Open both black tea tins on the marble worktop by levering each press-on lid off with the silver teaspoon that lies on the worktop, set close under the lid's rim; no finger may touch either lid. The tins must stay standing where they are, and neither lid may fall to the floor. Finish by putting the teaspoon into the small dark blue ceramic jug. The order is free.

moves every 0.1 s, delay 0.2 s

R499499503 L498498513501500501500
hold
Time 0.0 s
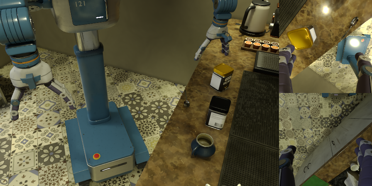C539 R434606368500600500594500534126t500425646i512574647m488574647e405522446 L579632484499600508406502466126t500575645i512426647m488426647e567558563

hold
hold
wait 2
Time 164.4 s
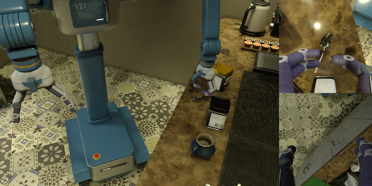C539 R434608368500600500594500534126t500425646i512574647m488574647e405525446 L574674470501600499444502583024t500521629i512481630m488480630e561547519

L504498505502513501500
L503497505502511500500
L501497506501507500500
hold
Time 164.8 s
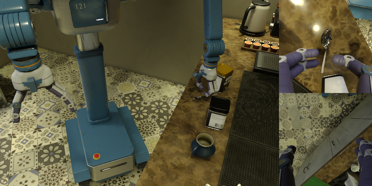C539 R434609368500600500594500534126t500425646i512574647m488574647e405525446 L576674470500600501463499593025t500522629i512479630m488479630e561547518

hold
hold
L500500508497500501500
L501503508493500501500
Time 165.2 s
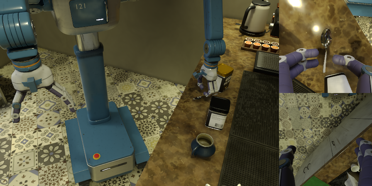C539 R434608368500600500594500534126t500425646i512574647m488574647e405525446 L576674470500600500464499593025t500522629i512479630m488479630e561547518

L503505510489500502500
L504506511488501502500
L502508511489501503500
L500509510492500502500
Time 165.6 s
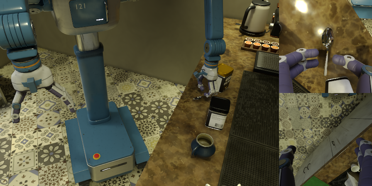C539 R434609368500600500594500534126t500425646i512574647m488574647e405525446 L578677470496599486464512593025t500522629i512479630m488479630e565552528

L499508509495500501500
L498506508
L496503507
L495500507
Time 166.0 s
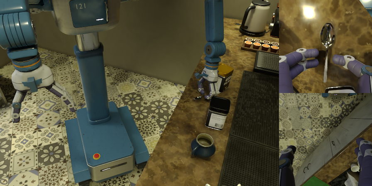C539 R434609368500600500594500534126t500425646i512574647m488574647e405525446 L579683471494597478464518591025t500522629i512479630m488479630e567556529

L496497507
hold
Lt500502502
hold
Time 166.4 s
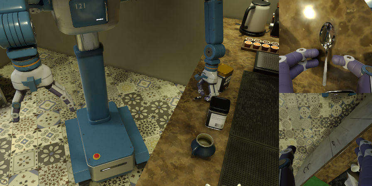C539 R434608368500600500594500534126t500425646i512574647m488574647e405525446 L579684471494597478463518591025t500521628i512479630m488479630e566557526

Lt500497502i500505500m500505500
L496496508
Li500505500
Lt500497501i500505500m500505500
Li500505500m500505500
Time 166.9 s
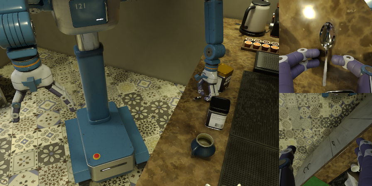C539 R434608368500600500594500534126t500425646i512574647m488574647e405525446 L579684471494597478463518591018t500518628i512483631m488483630e566557526

Lt500498501i500505500
Lt500497501i500505500m500505500
Lt500497501i500505500m500505500
Lt500497501i500505500m500505500
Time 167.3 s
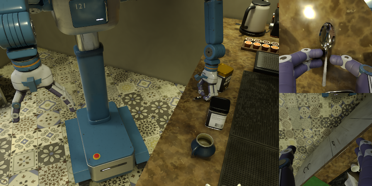C539 R434608368500600500594500534126t500425646i512574647m488574647e405525446 L579684471494597478463518591010t500516628i512489631m488488630e566557526

Lt500497501i500505500m500505500
Lt500497501i500504500m500505500
Lt500501500i500501499m500500499
Lt500501500m500500499
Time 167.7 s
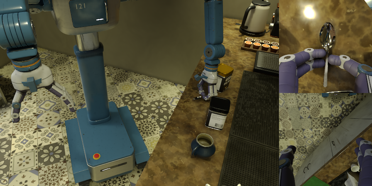C539 R434608368500600500594500534126t500425646i512574647m488574647e405525446 L579684471494597478463518591003t500513628i512493631m488492631e566557526

hold
Lt500499500i500502499m500502499
Lt500499501
hold
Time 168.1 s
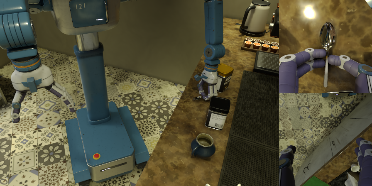C539 R434609368500600500594500534126t500425646i512574647m488574647e405525446 L579684470494597478464518591003t500513628i512493630m488492630e566557526

Li500501500m500501500
L497494508t500500501
L497493508t500501500i500499500m500499500
Lt500504500i500497500m500497500
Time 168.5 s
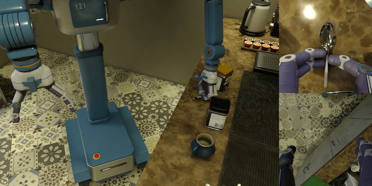C539 R434608368500600500594500534126t500425646i512574647m488574647e405525446 L579684470494597478464518591003t500513628i512493631m488492630e566557526

L496493508t500506500i500494500m500494500
hold
Lt500504500
hold
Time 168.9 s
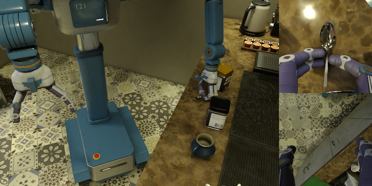C539 R434608368500600500594500534126t500425646i512574647m488574647e405525446 L579684470494597478464518591012t500517628i512489631m488488631e566557527

hold
Lt500498501i500497500m500498500
hold
Lm500498500
L496493509t500498501
hold
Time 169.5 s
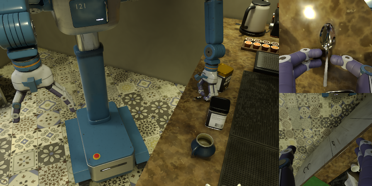C539 R434608368500600500594500534126t500425646i512574647m488574647e405525446 L579684471494597478464518591015t500517628i512485631m488485631e566557527

hold
Lt500501500
Lt500501500
Lt500495501i500505500m500505500
Lt500495501
Lt500495500i500505500m500505500
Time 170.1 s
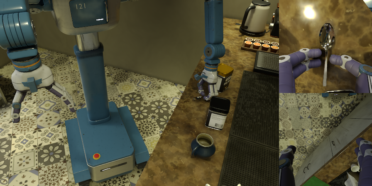C539 R434608368500600500594500534126t500425646i512574647m488574647e405525446 L579684471494597478464518591014t500516629i512485631m488485631e566557528

Lt500496500i500506500m500505500
Lt500497500i500506500m500505500
Lt500499500i500506500m500505500
Lt500500499i500501499m500501499
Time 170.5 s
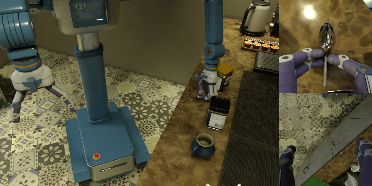C539 R434608368500600500594500534126t500425646i512574647m488574647e405525446 L579684471494597478464518591004t500511630i512490631m488490631e566557528

Lt500499498
Li500500498
Lt500497498i500502499m500502499
hold
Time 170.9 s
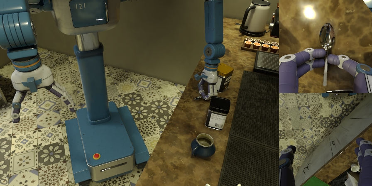C539 R434608368500600500594500534126t500425646i512574647m488574647e405525446 L579684471494597478464518591003t500511629i512491631m488491631e566557528

hold
L496491508
L497489508
L497487508
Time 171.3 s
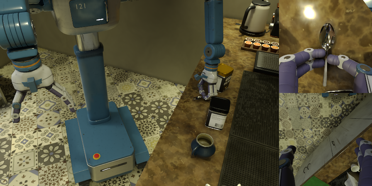C539 R434608368500600500594500534126t500425646i512574647m488574647e405525446 L579684471494597478464518591002t500511629i512492631m488491631e567557528

L496487509
hold
hold
L497494508
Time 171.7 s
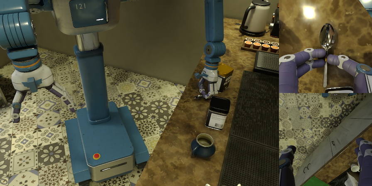C539 R434608368500600500594500534126t500425646i512574647m488574647e405525446 L578681471494597478463518591002t500511629i512492631m488491631e567556531

hold
Lt500497499i500503498
Lt500496499m500503499
Lt500496498
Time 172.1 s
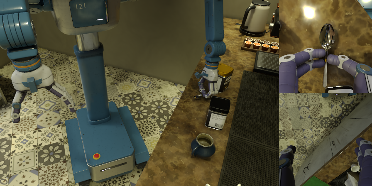C539 R434609368500600500594500534126t500425646i512574647m488574647e405525446 L579681471494597478463518591002t500511629i512492631m488491631e567556531

Li500504498
Lm500504498
hold
hold
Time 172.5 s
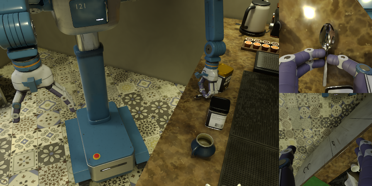C539 R434608368500600500594500534126t500425646i512574647m488574647e405525446 L579681471494597478464518591002t500511629i512492631m488491631e567556531

L494487507501503499500
L492481506501506498500
L493481506502513498500
L495485507503521499500
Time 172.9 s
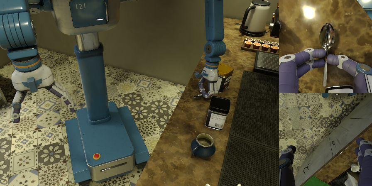C539 R434609368500600500594500534126t500425646i512574647m488574647e405525446 L578679470494597479466518592002t500511629i512492631m488492631e567554532

L497489506504528499500
L498491505505532498500
L498492505505533498500
L498491505505533499500
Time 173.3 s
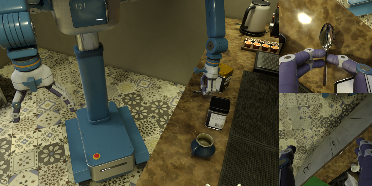C539 R434608368500600500594500534126t500425646i512574647m488574647e405525446 L577675470490598485497514599002t500511629i512492631m488492631e565551527

L498492505505534499500
L498492505505534498500
L499493505505533498500
L499493505506534498500
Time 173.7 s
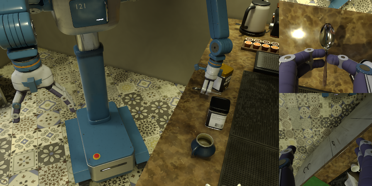C539 R434608368500600500594500534126t500425646i512574647m488574647e405525446 L576673469488599499549507587002t500511629i512492631m488492631e562549519

L499493504505534499500
L499492504504533499500
L499491505503533499500
L500491505502534499500
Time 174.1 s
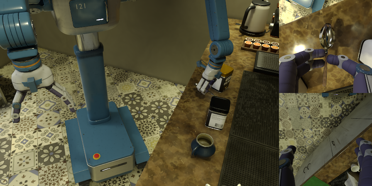C539 R434609368500600500594500534126t500425646i512574647m488574647e405525446 L576671469492599511585501553002t500511629i512492631m488492631e558547511

L500490506501534499500
L499490506500533500500
L499490506500534500500
L500490506500534500500
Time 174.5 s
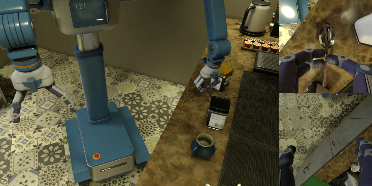C539 R434609368500600500594500534126t500425646i512574647m488574647e405525446 L576668469499599514600500505002t500511629i512492631m488492631e556544511

L500491507501533500500
L500491507501532500500
L500494507501531500500
L501496507500528500500
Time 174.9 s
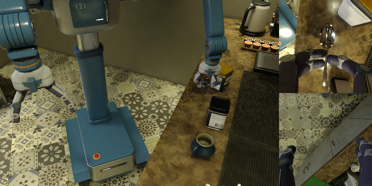C539 R434608368500600500594500534126t500425646i512574647m488574647e405525446 L576665469505599513592500462002t500511629i512492631m488492631e556541513

L501497508500523500500
L501498508500517499500
L500498507501509499500
L499498506501503500500
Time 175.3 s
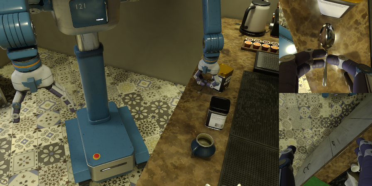C539 R434608368500600500594500534126t500425646i512574647m488574647e405525446 L576664470509599510571500430002t500511629i512492631m488492631e557540516

L499498506
hold
hold
hold
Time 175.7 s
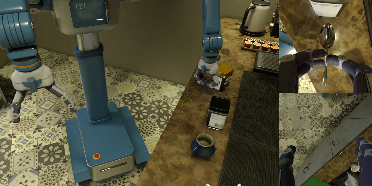C539 R434609368500600500594500534126t500425646i512574647m488574647e405525446 L577664470510599510567501426002t500511629i512492631m488492631e557540516

L500498506
hold
hold
L502498508
L504498510
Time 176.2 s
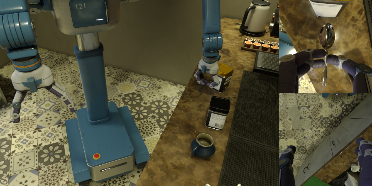C539 R434609368500600500594500534126t500425646i512574647m488574647e405525446 L577664470510599510567501426002t500511629i512492631m488492631e557540516

L505498511
L506498512
L507498514
L507497514
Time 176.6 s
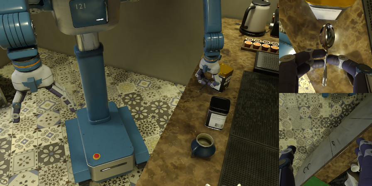C539 R434608368500600500594500534126t500425646i512574647m488574647e405525446 L579664472510599510567500426002t500511629i512492631m488492631e559542519

L506497513
L505497511
L502495509
L500493507
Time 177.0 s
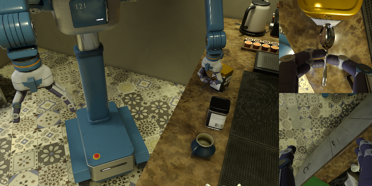C539 R434608368500600500594500534126t500425646i512574647m488574647e405525446 L582664475510599510567500426002t500511629i512492631m488492631e561543524

L499491507
L499489507
L499488507
L499488507
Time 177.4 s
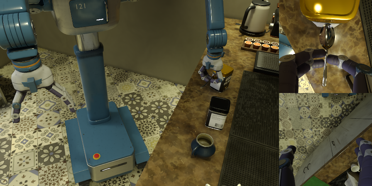C539 R434609368500600500594500534126t500425646i512574647m488574647e405525446 L582661475510599510567500426002t500511629i512492631m488492631e561542526

L500489508
L501489509
L504490511
L506491513
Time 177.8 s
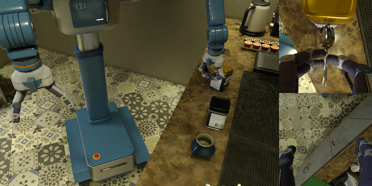C539 R434609368500600500594500534126t500425646i512574647m488574647e405525446 L582657475510599510567500426002t500511629i512492631m488492631e562541530

L508492516
L509493517
L510495518
L510496519501499500500
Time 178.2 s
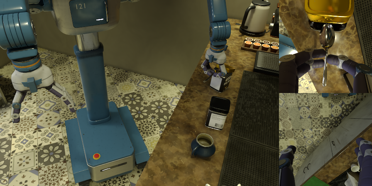C539 R434608368500600500594500534126t500425646i512574647m488574647e405525446 L586655478510599509567500426002t500511629i512492631m488492631e564544537

L510496519
L510496519t500497499i500503499m500504497
L509496519
L507496518
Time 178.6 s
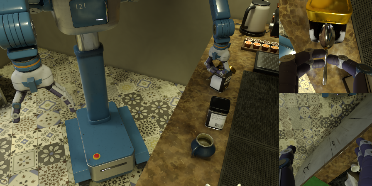C539 R434609368500600500594500534126t500425646i512574647m488574647e405525446 L590654482510599510568500426002t500511629i512492631m488492631e566549545

L503496514
hold
hold
hold
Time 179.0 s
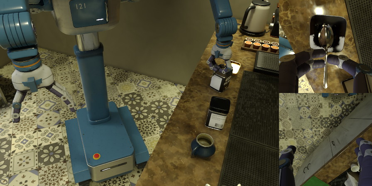C539 R434608368500600500594500534126t500425646i512574647m488574647e405525446 L593654485510599510568500426002t500511630i512492631m488492630e567551549

hold
L499497510
hold
hold
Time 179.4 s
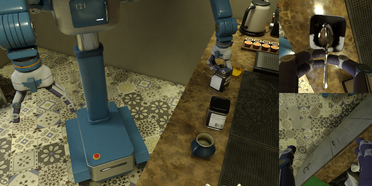C539 R434608368500600500594500534126t500425646i512574647m488574647e405525446 L593654485511599510568500426002t500511630i512492631m488492630e567551549

L498488509500498501500
L497482508500495501500i500504497m500502499
L494482506501487500500
L492488504501480500500
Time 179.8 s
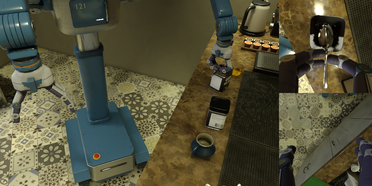C539 R434609368500600500594500534126t500425646i512574647m488574647e405525446 L593651484510599510570500429002t500511630i512492631m488492630e567551550

L491492500501473500500
L490495497500468500500
L490497496500465500500
L489498497500465501500
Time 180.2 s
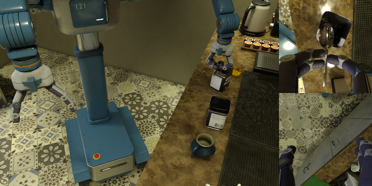C539 R434609368500600500594500534126t500425646i512574647m488574647e405525446 L590648481506599513591500458002t500511630i512493630m488492630e564544542

L489497497500464500500t500496497i500503499
L490497497500465500500
L490498496500465500500
L490498496500466500500
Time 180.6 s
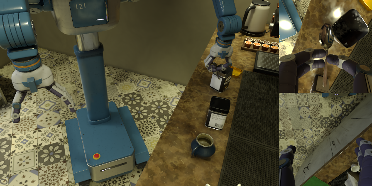C539 R434608368500600500594500534126t500425646i512574647m488574647e405525446 L585648477499599514600500509002t500511630i512492631m488492630e562540533

L490497496500465500500
L490498496500465500500
L490498496500465500500
L490497496500465500500
